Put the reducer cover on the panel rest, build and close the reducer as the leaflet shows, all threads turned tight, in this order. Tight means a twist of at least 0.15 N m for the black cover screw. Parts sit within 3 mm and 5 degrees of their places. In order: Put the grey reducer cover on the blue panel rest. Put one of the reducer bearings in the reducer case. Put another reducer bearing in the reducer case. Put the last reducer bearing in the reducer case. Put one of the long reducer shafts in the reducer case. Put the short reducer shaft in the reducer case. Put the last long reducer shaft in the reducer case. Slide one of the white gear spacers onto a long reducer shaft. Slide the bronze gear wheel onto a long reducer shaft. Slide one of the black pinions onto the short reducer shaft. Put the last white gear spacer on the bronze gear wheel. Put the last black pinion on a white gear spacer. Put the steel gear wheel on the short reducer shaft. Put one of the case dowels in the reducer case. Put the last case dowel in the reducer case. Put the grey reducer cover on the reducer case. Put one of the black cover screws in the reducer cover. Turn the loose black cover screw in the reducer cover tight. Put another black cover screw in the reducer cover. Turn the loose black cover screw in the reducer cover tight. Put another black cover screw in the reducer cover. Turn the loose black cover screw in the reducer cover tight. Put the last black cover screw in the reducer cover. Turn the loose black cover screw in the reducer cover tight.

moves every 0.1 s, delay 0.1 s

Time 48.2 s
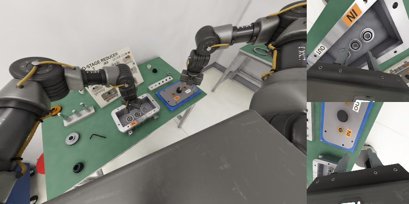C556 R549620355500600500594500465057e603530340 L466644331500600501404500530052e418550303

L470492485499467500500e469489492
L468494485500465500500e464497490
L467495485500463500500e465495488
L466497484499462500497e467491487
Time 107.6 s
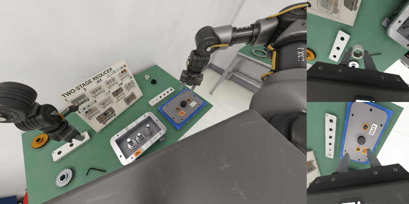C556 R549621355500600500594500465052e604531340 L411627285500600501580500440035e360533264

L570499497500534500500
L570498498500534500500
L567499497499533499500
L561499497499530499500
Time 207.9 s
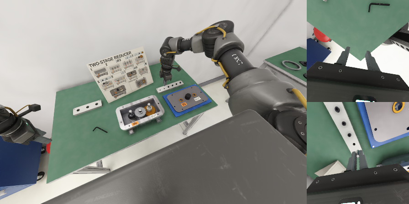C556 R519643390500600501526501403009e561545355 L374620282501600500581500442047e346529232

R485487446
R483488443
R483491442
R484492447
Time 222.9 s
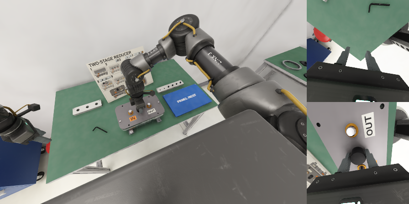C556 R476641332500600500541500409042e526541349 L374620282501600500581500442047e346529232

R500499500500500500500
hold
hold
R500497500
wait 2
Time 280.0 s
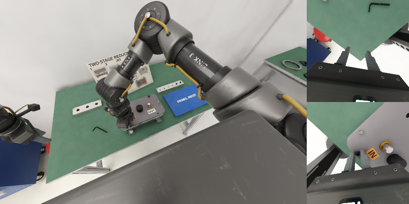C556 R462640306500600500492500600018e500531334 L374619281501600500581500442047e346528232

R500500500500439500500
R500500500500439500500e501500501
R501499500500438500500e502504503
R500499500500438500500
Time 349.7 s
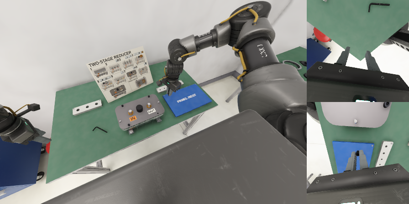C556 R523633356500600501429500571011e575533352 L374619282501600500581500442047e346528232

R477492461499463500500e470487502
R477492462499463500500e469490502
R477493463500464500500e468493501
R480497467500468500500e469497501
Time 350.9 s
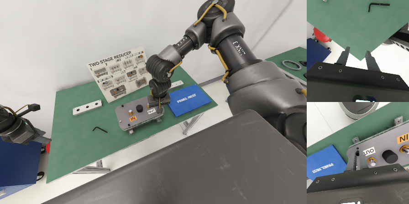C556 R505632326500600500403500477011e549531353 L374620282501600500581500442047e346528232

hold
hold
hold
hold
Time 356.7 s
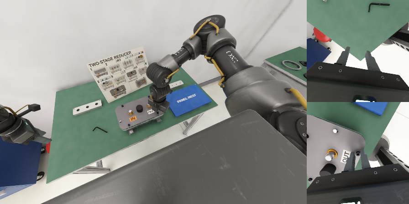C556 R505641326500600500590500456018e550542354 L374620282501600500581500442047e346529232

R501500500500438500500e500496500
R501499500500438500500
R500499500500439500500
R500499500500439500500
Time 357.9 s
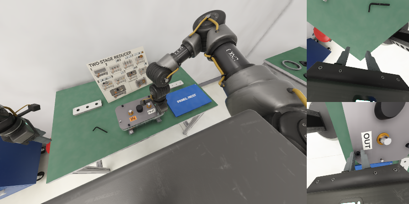C556 R505640326500600500444500583018e548539354 L374620282501600500581500442047e346529232

R500499500500442500482
R500500500500463500500
R500500500500485500500
R500500500
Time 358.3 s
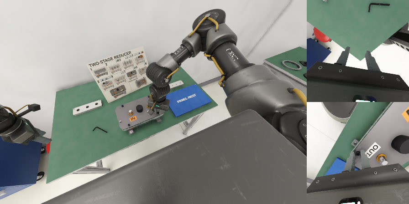C556 R505640326500600500403500523012e548539354 L374620282501600500581500442047e346529232

R500500500500504500500
R500500500500525500500e500499500
R500500500500547500500
R500500500500559500500
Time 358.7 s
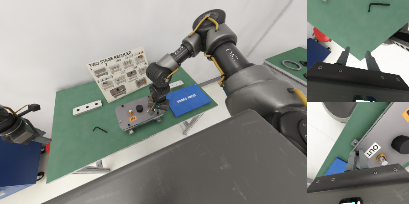C556 R505640326500600500405500532011e548539354 L374620282501600500581500442047e346529232

R500500500500560500500e503501501
R500500500500561500500
R500500500500561500500
R500500500500562500500e501503500
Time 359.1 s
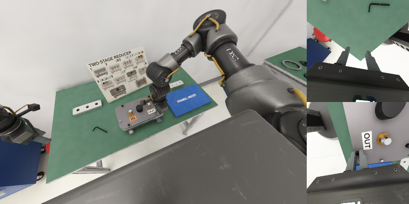C556 R505640326500600500462500592011e549539354 L374619282501600500581500442047e346528232

R500500500500562500500
R500500500500562500500
R500500500500562500500e501501500
R500500500500562500500
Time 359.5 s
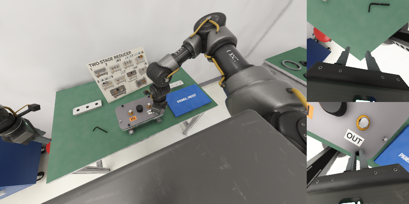C556 R505640326500600499536501593011e550541354 L374620282501600500581500442047e346529232

R500500500501561500500
R500500500500562500500
R500500500500562500500e500501500
R500500500500561500500
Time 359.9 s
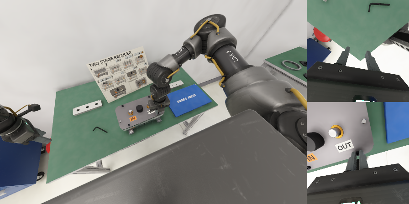C556 R505640326500600500598500521011e550542354 L374620282501600500581500442047e346529232

R500500500500561500500
R500500500500562500500
R500500500500561500500e500502500
R500500500500561500500
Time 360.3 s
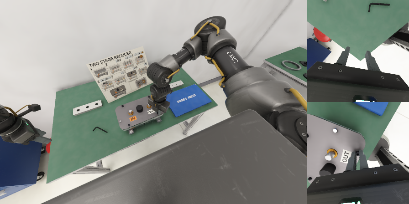C556 R505641326500600500579500439011e551544355 L374620282501600500581500442047e346529232

R500500500500562500500e499499500
R500500500500562500500
R500500500500562500500
R500500500500561500500
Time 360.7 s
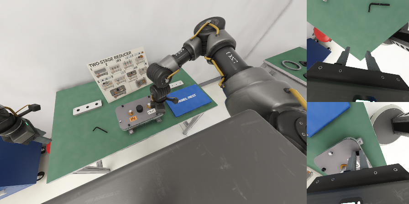C556 R505641326500600501504501400011e551544355 L374620282501600500581500442047e346529232

R500500500500557500500e500501500
R500500500500538500500
hold
R500500500500503500500
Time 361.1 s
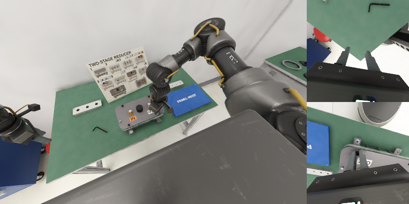C556 R505640326500600500435500424011e551544355 L374619282501600500581500442047e346528232

hold
hold
R500500500500500500510
R500500500500500500507
hold
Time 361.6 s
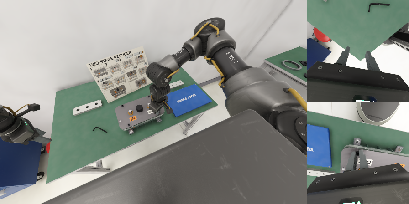C556 R505640326500600500433500426011e551544355 L374619282501600500581500442047e346528232

hold
R500500500500496500500
R500500500500475500500
R500500500500453500500
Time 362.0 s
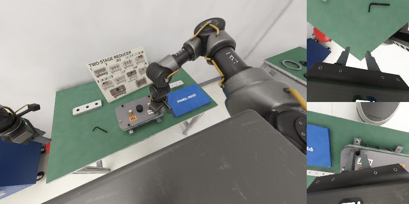C556 R505640326500600500435500424018e551544355 L374619282501600500581500442047e346528232

R500500500500441500500e499496500
R500500500500439500500
R500500500500438500500
R501500499500438500500
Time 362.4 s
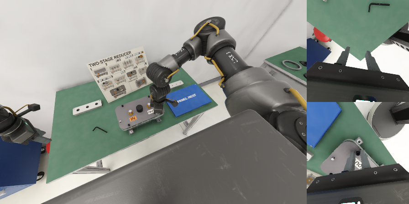C556 R505640326500600500502500400018e550544355 L374620282501600500581500442047e346528232

R501500500500438500500e500496500
R500500500500438500500
R500500500500438500500
R500500499500438500500e499497500
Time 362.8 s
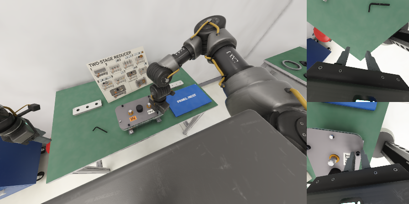C556 R505640326500600500578500438018e550543354 L374620282501600500581500442047e346528232

R500500500500438500500
R500499500500438500500
R500500500500438500500e499497500
R500500500500438500500
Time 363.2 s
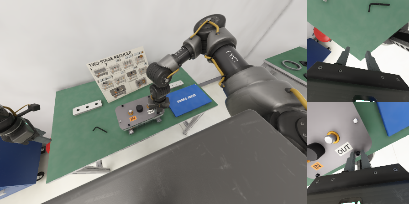C556 R505640326500600500598500520018e550542354 L374620282501600500581500442047e346528232

R500500500500438500500
R500499500500438500500e499496500
R501500500500439501500
R500500500500439501500
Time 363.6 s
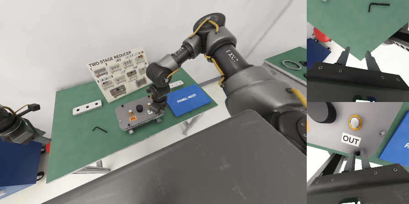C556 R505640326500600500547500588018e549541354 L374620282501600500581500442047e346528232

R501500499500438500500e497497499
R500500500500438500500
R500500500500438500500
R500500500500438500500e497497499
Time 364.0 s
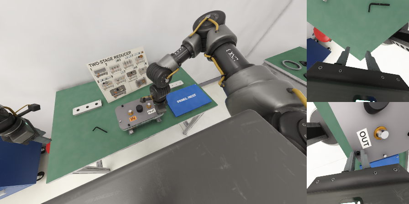C556 R505641326500600500463500593018e549540354 L374620282501600500581500442047e346529232

R500500500500439500500
R500500500500443500482
R500500500500462500500
hold
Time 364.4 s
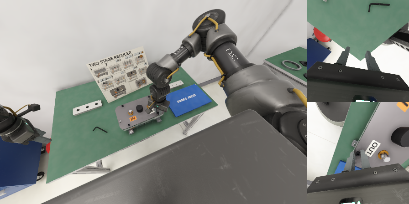C556 R505641326500600500406500533018e548539354 L374620282501600500581500442047e346529232

hold
R500499500500504500500
R500499500500524500500
R500500500500547500500e500500500
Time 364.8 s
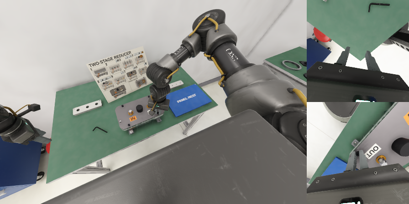C556 R505641326500600500402500522011e548539354 L374620282501600500581500442047e346529232

R500500500500559500500
R500500500500561500500
R500500500500562500500
R500500500500561500500e500501500
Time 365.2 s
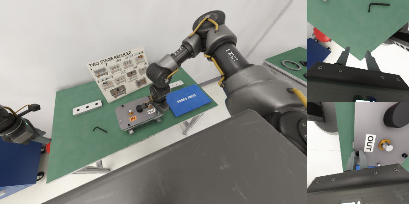C556 R505641326500600500443500582011e549540354 L374620282501600500581500442047e346529232

R500500500500561500500
R500500500500562500500
R500500500500562500500
R500500500500561500500e501502500
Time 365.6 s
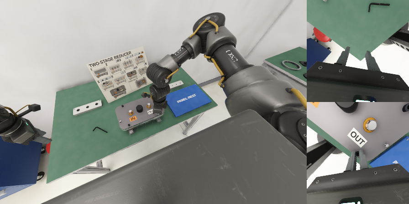C556 R505641326500600500527500596011e549541354 L374620282501600500581500442047e346529232

R500500500500562500500
R500500500500561500500
R500500499500562500500e500501500
R500500499500561500500
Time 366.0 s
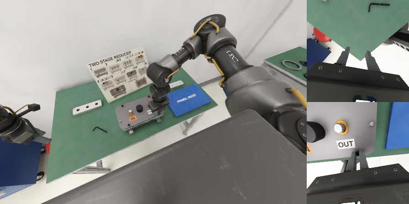C556 R505641326500600500591500542011e550542354 L374620282501600500581500442047e346528232

R500500499500562500500
R500500499500561500500
R500500499500561500500e499500500
R500500500500562500500
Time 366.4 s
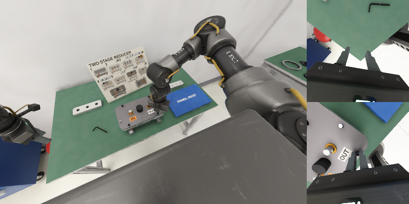C556 R505641326500600500591500458011e551543354 L374620281501600500581500442047e346528232

R500500500500561500500
R500500500500561500500
R500500500500562500500e500501500
R500500500500561500500
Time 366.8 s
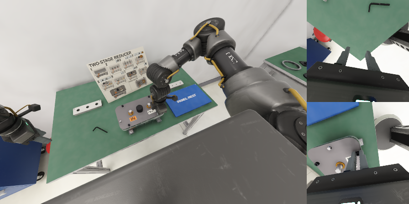C556 R505641326500600500525500403011e551545355 L374620282501600500581500442047e346529232

R500500500500562500500
R500500500500558500500
R500500500500537500500
R500500500500515500500
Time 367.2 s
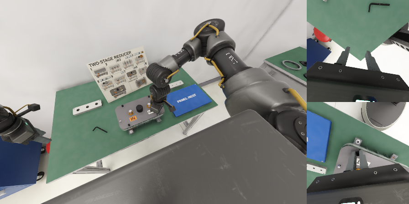C556 R505641326500600500444500417011e551545355 L374620282501600500581500442047e346528232

hold
hold
R500500500500500500510
R500500500500500500507e499497500
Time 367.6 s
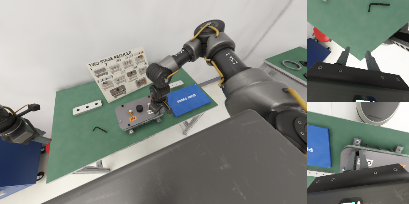C556 R505641326500600500433500426011e551546355 L374620282501600500581500442047e346528232

Re499497500
hold
R500499500500495500500
R500499500500475500500
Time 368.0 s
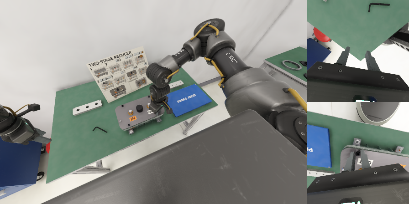C556 R505641326500600500433500425018e551545355 L374620282501600500581500442047e346528232

R500500500500453500500
R500500500500441500500e499498500
R500500500500439500500
R500499500500439500500e499495500
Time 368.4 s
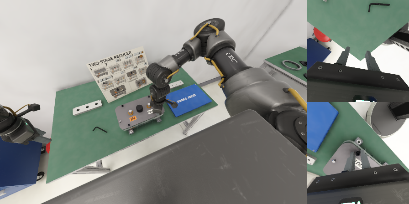C556 R505641326500600500492500400018e551545355 L374620282501600500581500442047e346529232

R500500500500438500500
R500500500500438500500
R500500500500438500500e499496500
R500500500500439500500
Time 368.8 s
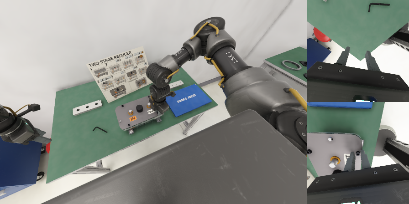C556 R505641326500600500571500430018e550544355 L374620282501600500581500442047e346529232

R500499500500438500500
R500500499500438500500e499496500
R500500500500439500500
R500500500500439500500
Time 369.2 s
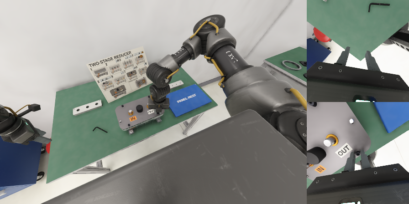C556 R505641326500600500599500510018e550542354 L374620282501600500581500442047e346529232

R501499500500439500500
R501499500500438500500e500495500
R500500500500439500500
R500500500500438500500
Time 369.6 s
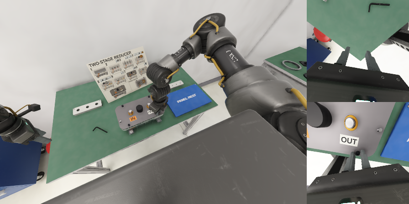C556 R505641326500600500557500582018e549541354 L374620282501600500581500442047e346529232

R500500500499439500500
R500500500499438500500e500497500
R500500500500438500500
R501500499500439500500
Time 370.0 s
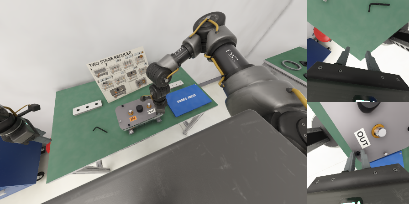C556 R505641326500600500473500596018e549540354 L374620282501600500581500442047e346529232

R500499499500439500500e499496500
R500499500500438500500
R500500500500442500482
R500500500500462500500
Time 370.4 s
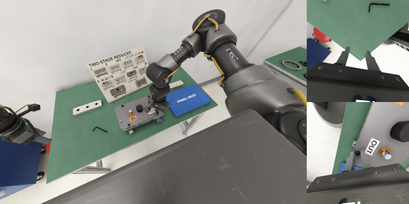C556 R505640326500600500409500542018e548539354 L374620282501600500581500442047e346529232

Re499496500
hold
R500500500500500500500
hold
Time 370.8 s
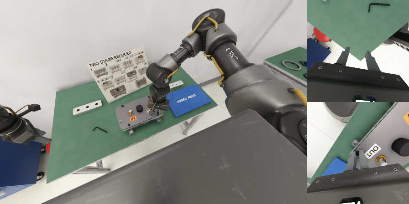C556 R505641326500600500402500520011e548538354 L374620282501600500581500442047e346529232

R500500500500504500500
R500500500500524500500
R500500500500547500500
R500500500500559500500
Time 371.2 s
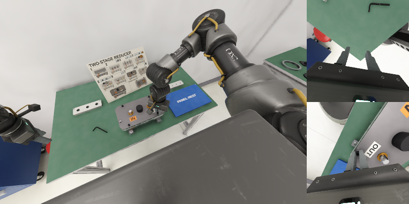C556 R505641326500600500409500541011e548539354 L374620282501600500581500442047e346529232

R500500500500560500500e503501501
R500500500500561500500
R500500500500562500500
R500500500500561500500e503502501
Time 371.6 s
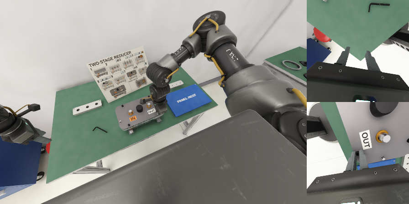C556 R505640326500600500462500593011e549540354 L374620282501600500581500442047e346528232

R500500500500561500500
R500500500500561500500
R500500500500562500500e500500500
R500500500500562500500
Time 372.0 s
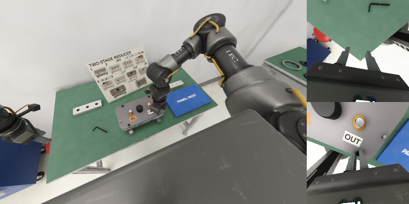C556 R505641326500600500556500583011e550541354 L374620282501600500581500442047e346529232

R500500499500561500500
R500500499500561500500
R500500499500562500500e500502500
R500500499500562500500
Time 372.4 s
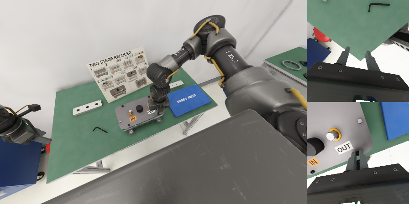C556 R505641326500600500599500511011e550543354 L374620281501600500581500442047e346529232

R500500499500562500500
R500500499500562500500e500502500
R500500499500561500500
R500500499500561500500
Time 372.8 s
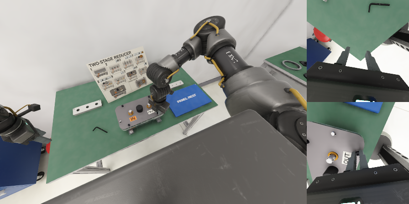C556 R505641326500600500572500431011e550543354 L374620281501600500581500442047e346529232

R500500500500562500500
R500500500500562500500e500500500
R499500500500562500500
R499500500500561500500
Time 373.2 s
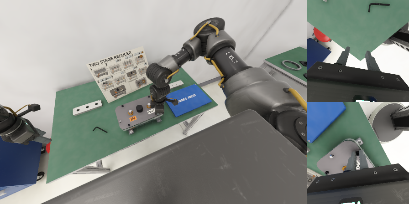C556 R505641326500600500493500400011e550544355 L374620282501600500581500442047e346529232

R499500500500558501510
R500500500500537501507
hold
hold
